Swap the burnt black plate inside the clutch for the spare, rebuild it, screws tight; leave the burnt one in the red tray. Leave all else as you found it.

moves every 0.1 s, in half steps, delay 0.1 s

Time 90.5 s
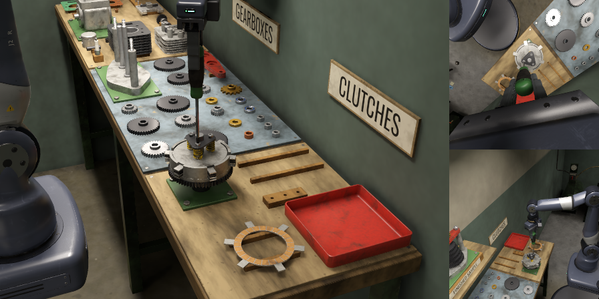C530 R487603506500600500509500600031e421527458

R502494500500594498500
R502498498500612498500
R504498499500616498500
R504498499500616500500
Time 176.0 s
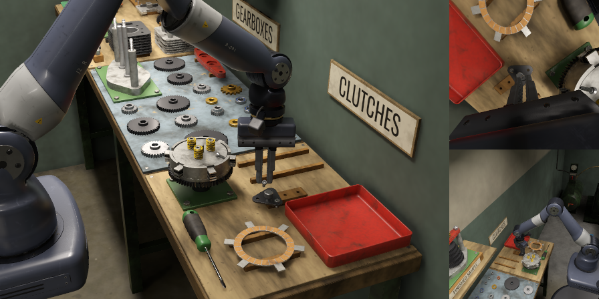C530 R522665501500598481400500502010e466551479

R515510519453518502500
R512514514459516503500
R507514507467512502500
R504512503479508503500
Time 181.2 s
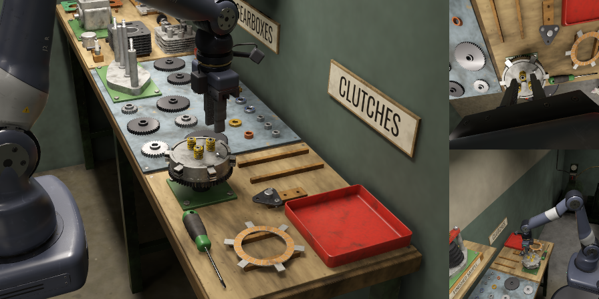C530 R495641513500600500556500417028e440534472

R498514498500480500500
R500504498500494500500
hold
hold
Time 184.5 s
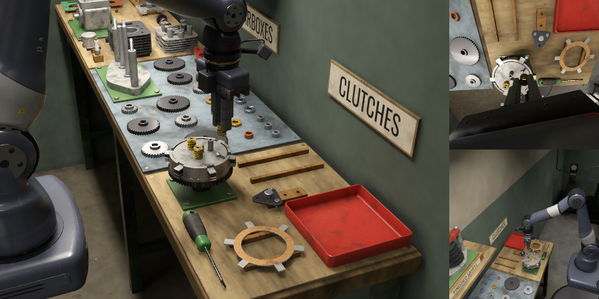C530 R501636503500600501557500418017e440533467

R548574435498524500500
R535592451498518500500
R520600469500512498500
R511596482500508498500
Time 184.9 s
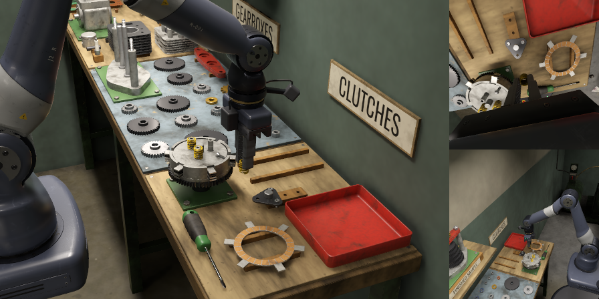C530 R511649491500600500543500410017e453538467

R503578492500506500500
R501560496
R498542498
R498530500
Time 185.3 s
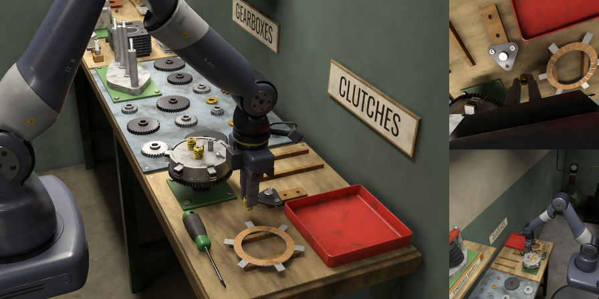C530 R514669487500600500538500407017e464546469

R498516500
hold
hold
R500500500
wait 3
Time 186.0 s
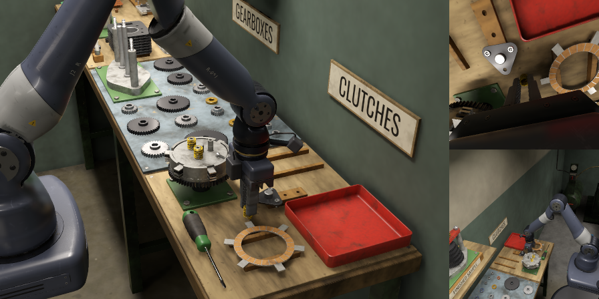C530 R514673487500600500538500407017e466548470

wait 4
R500500500500500500511
hold
hold
hold
R498496498
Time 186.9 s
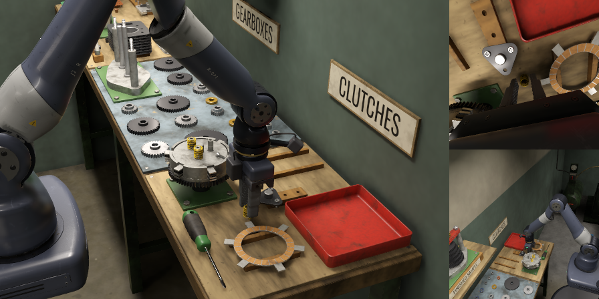C530 R514674487499600500538500407028e467548470

hold
hold
R498496500
R498480500
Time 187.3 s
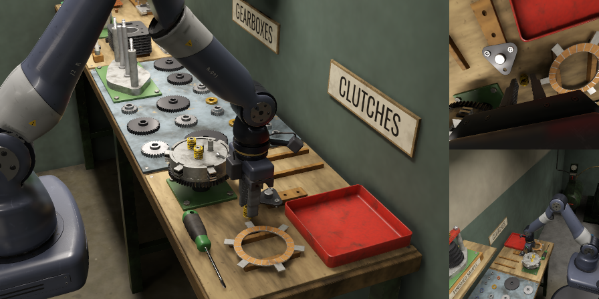C530 R514673487500600500538500407028e466548470

R498460500500502498500
R500450498500506498500
R500446498501512496500
R500424500501522492500
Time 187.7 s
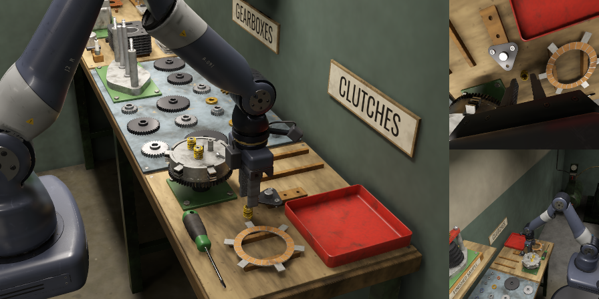C530 R514666487500600500536500407028e462544469

R497400504502532488489
R484400520503548482500
R469418539502560474500
R459452552499562469500
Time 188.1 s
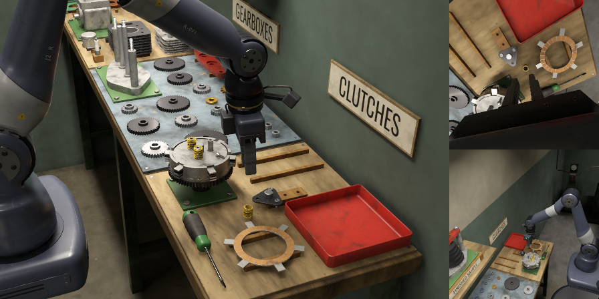C530 R513650488508600501517500401023e447535465

R454482555495560469500
R454504553493556472500
R455518549492552474500
R466530535495540481500
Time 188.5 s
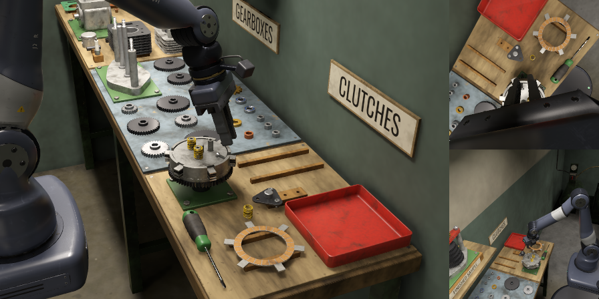C530 R503641501530595489468499405017e435531469

R483536515498520489500
R496532501
hold
R500502498
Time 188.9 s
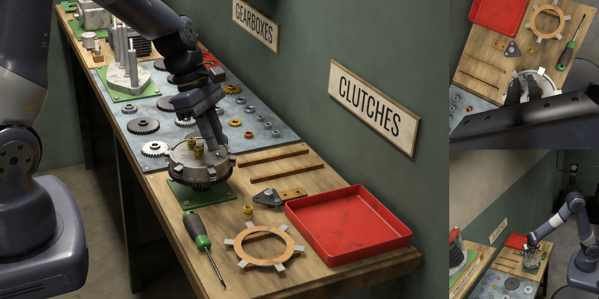C530 R498649506536591480451500413017e437534477

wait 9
R500500498
hold
hold
R500498498
hold
hold
hold
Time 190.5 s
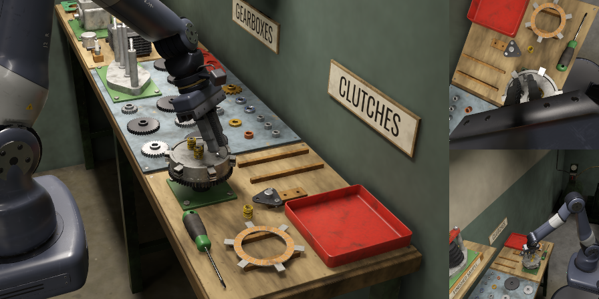C530 R498649506535591480451500413017e437534477

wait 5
R500502498
R501506496500498502500
R501508496
R500510498
R500510500
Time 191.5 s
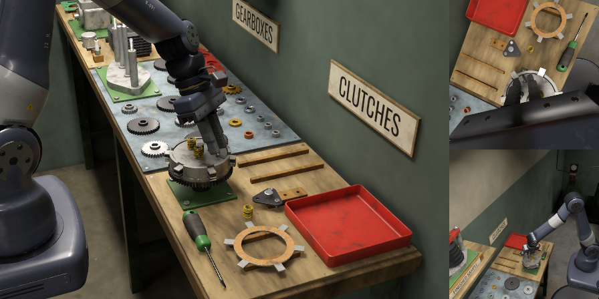C530 R499650505535592480452500412017e438534477

R498510498
R498506498
hold
hold
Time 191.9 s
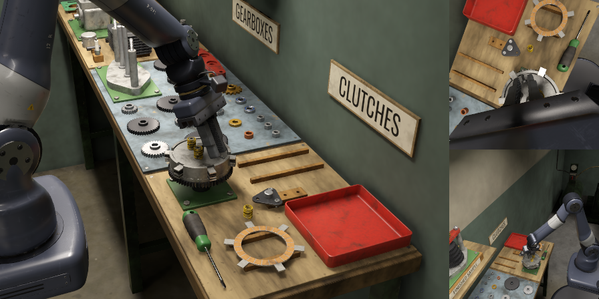C530 R498652505535592480452499412017e439535478

R500500498502500500491
hold
hold
R500498500
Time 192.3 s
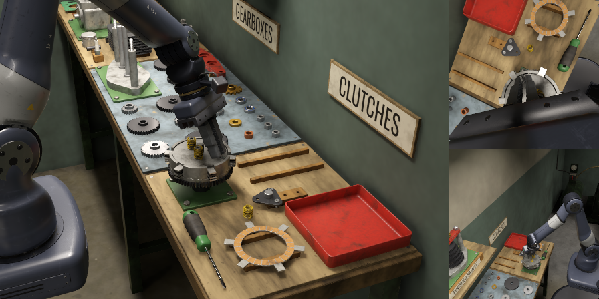C530 R499652505534592481452500412010e439535478

hold
R500498498500500500497
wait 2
R498500500
R498498500
R500484498
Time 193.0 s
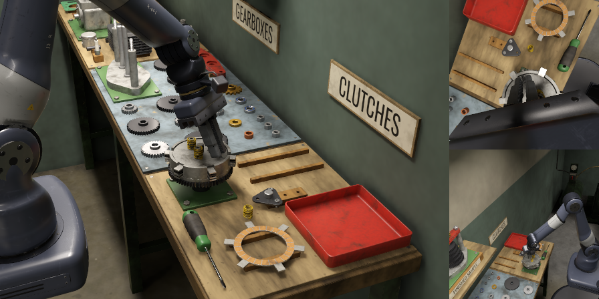C530 R499652505534592481452500413010e439535478

R500468498
R499464496507512509500
R499470494513526520500
R508486487521540530500
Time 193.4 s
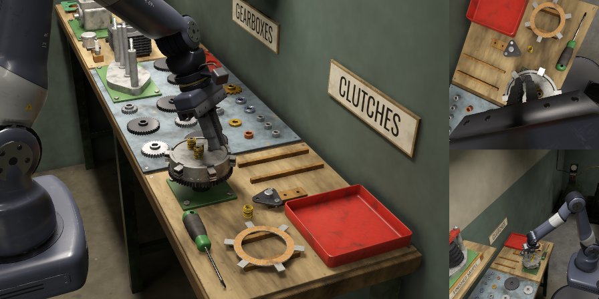C530 R498647505531593482449500414010e437533475

R517500483530548536500
R524506480537552535500
R525506482539554531500
R525508484542554528500
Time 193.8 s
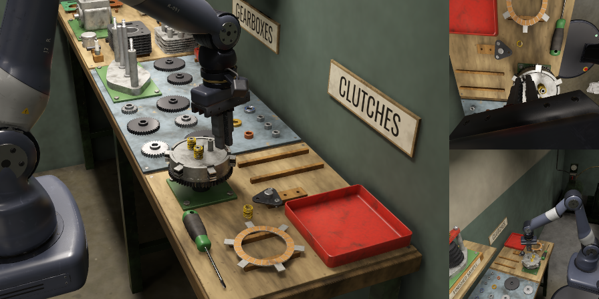C530 R502646502503600497423501436010e444534470

R529506485545554524500
R531504487548554518500
R533504487551554513500
R535506486550554507500
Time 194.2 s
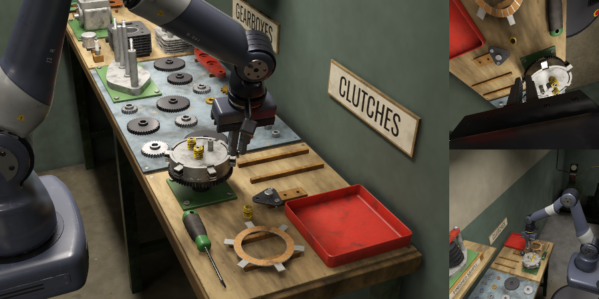C530 R508647499491594532404500473010e453537462

R537510488550554503500
R532530493551552499500
R525554496548550494500
R516564499536542492500
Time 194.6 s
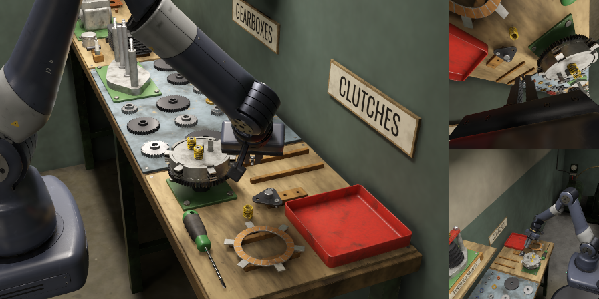C530 R515649497505578562400500507010e460541454

R508562499524530492500
R502548500513516494500
R500534500
R498526502
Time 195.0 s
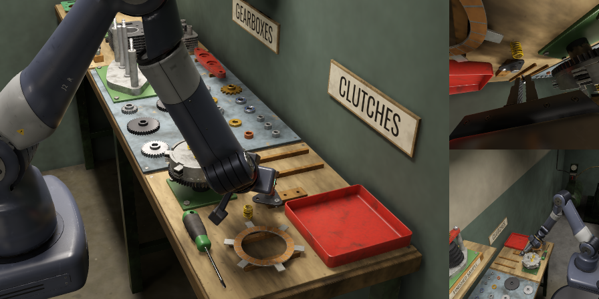C530 R519664496527560575406500534010e473550451

R500522502
R498514500
hold
hold
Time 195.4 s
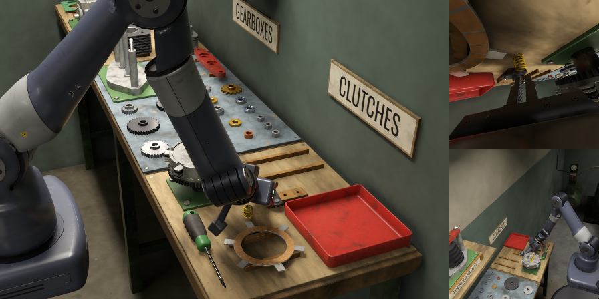C530 R519669496528560575406500535010e476554452

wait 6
R500500500
R502500500
R502502500
hold
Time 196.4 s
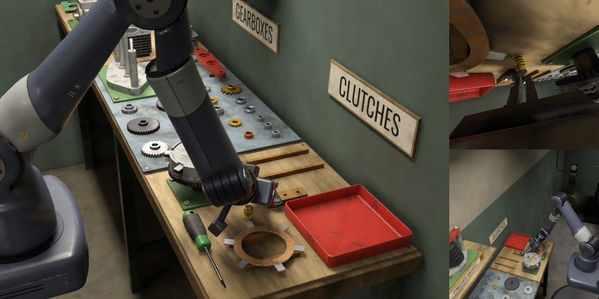C530 R519669496528560575406500535010e477554452

R498502500
R498506500
R498508500
hold
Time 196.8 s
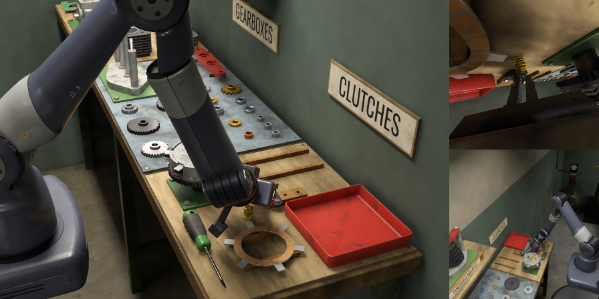C530 R519670496528560575406500535010e477555452

hold
hold
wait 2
R500498500500500500506
hold
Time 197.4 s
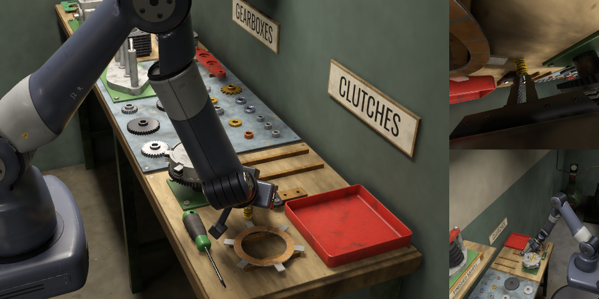C530 R519671496528560575406500535010e478555452

hold
hold
hold
hold
R498480498
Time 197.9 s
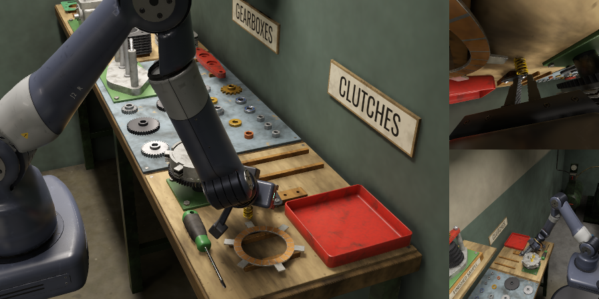C530 R519671496528560575406500535016e478555452

R498462500498498502500
R494460499489482504500
R492466499479464504512
R491462494467450504500
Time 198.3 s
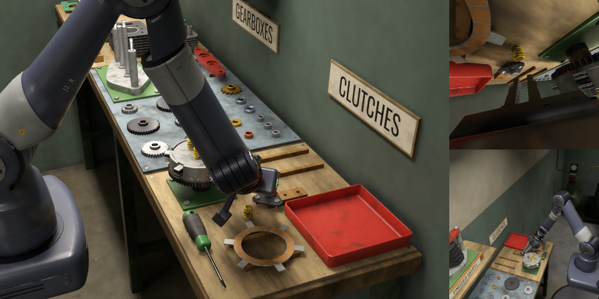C530 R518664496520565574403500526016e473550452

R487456492459440503500
R488450488454432498500
R493446485449426491500
R495442483448420485500
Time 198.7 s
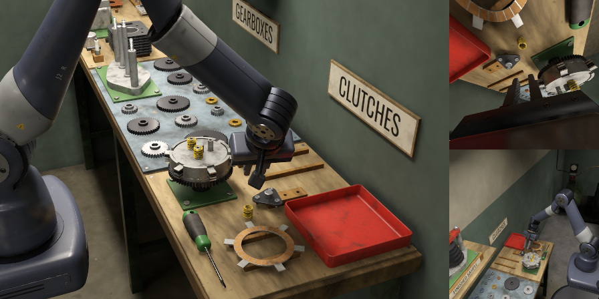C530 R516654495490585551402501479025e465544456

R495442483453420478500
R494448489462418473500
R489456494472414475500
R477472502483412481500
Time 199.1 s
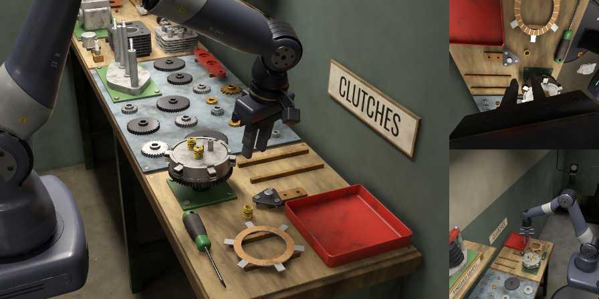C530 R515643492487598516427501432028e456539463

R466486510494408489500
R460494518499406494500
R458498519501406496500
R456500519501406496500
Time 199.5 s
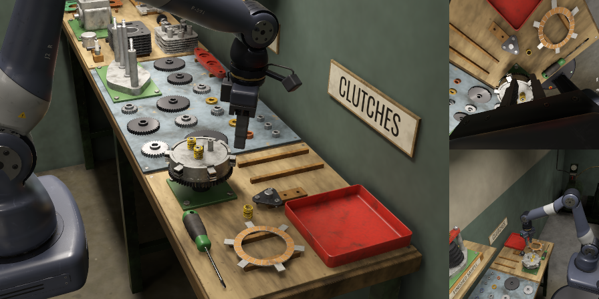C530 R508639495493600500496500400028e448535466

R456500519503406496500
R458498517503408496500
R460498519502406498500
R458500519504406499500
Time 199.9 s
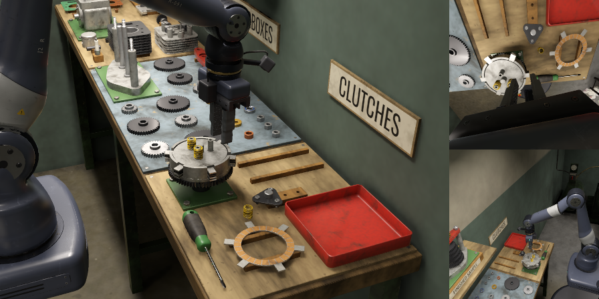C530 R498639500497600498563500422028e441533467

R458500519504408499500
R462504518504416499500
R469512515504426501500
R478522508502444500500
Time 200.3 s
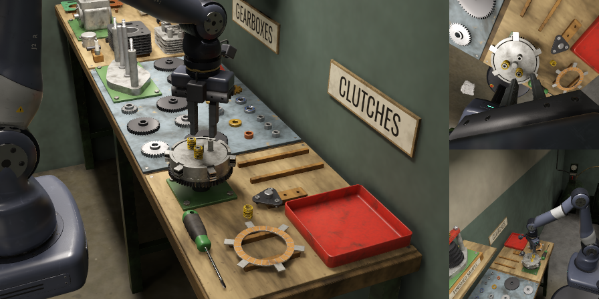C530 R490640504500600499597500477028e435531467

R489528504502468500500
R496534501502486500500
R498538498
R500528498
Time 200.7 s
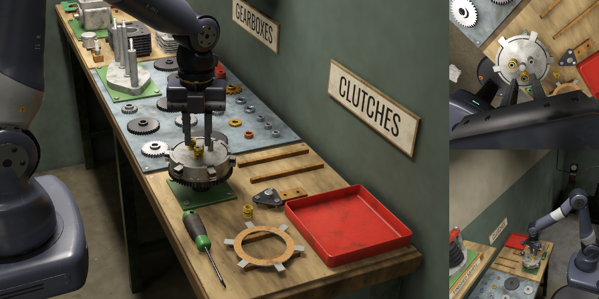C530 R488647505500600500600500499028e436532469

R500510498500500500485
hold
hold
hold
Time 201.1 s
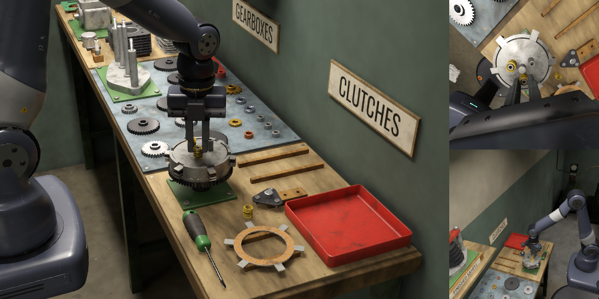C530 R488649505500600500600500499017e438532470

hold
R500500500500500500495
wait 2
R500478498
R500456498
R498448498
R500454498500504500500
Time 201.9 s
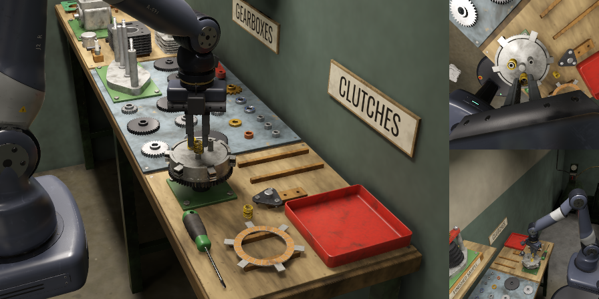C530 R488645505500600500600500499017e436531468

R503464496500520500500
R508474489500540500500
R526484468500562500500
R548496447500576500500
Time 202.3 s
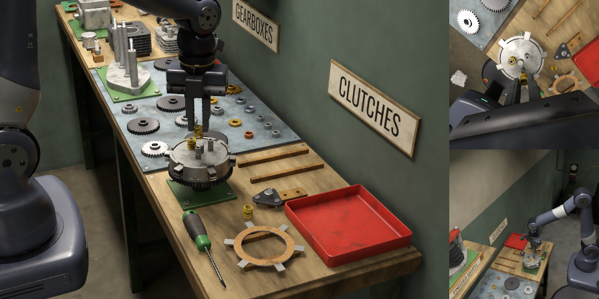C530 R488637505500600500599500489017e432530465

R558516435500586500500
R561536431498588500500
R551568442498576500500
R536594457498560500500
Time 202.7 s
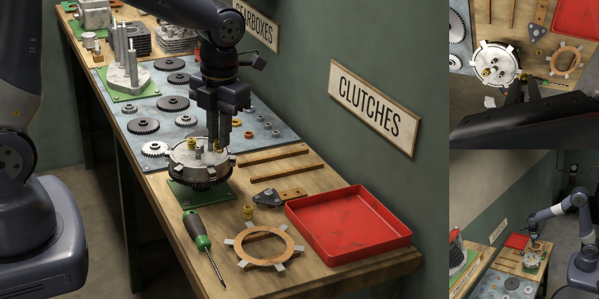C530 R500640491499600500571501429017e439531463

R521606473498544498500
R511602484500528498500
R504584490500516498500
R501562496500510498500
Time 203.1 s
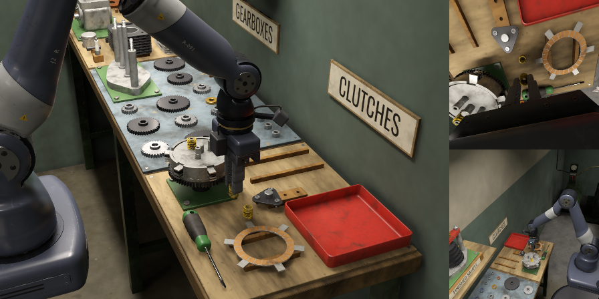C530 R506662485499600500542500409017e455539466

R498544500
R498532500
R498518500
hold
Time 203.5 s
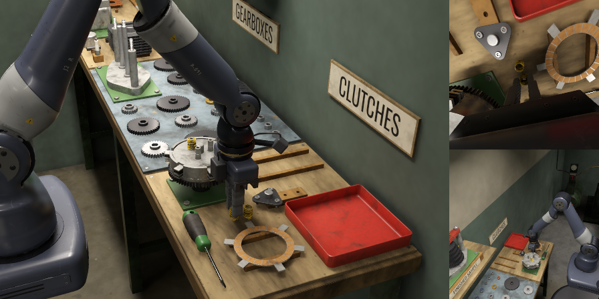C530 R507673484500600500537500407017e463544469

hold
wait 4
R498500500500500500511
hold
hold
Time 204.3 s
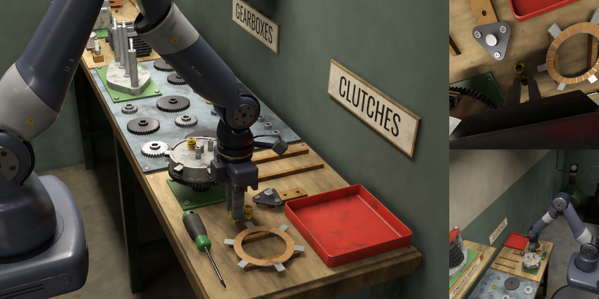C530 R507673484500600500537500407019e463545469

R500498498
hold
hold
hold
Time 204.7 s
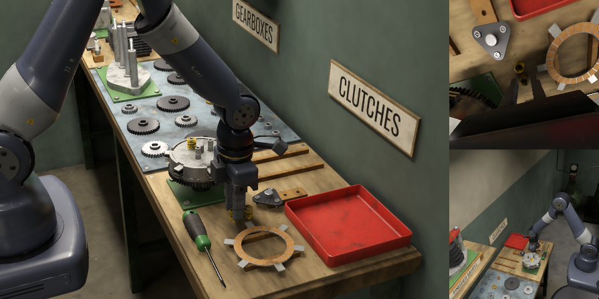C530 R507673484500600500537500407028e463545469

R500478500
R500456500
R498444502500506500500
R495438505500516502500
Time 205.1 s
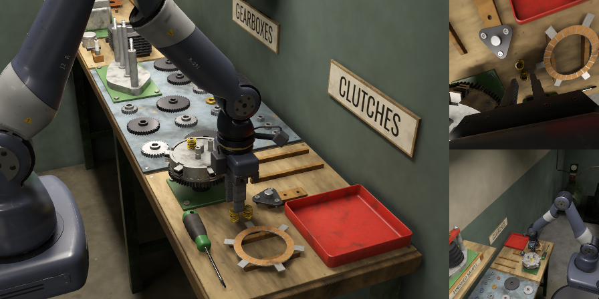C530 R507667484500600500537500407028e460542468

R487418516500530500500
R476402530500546500500
R459410552500562500500
R445432572500574500500
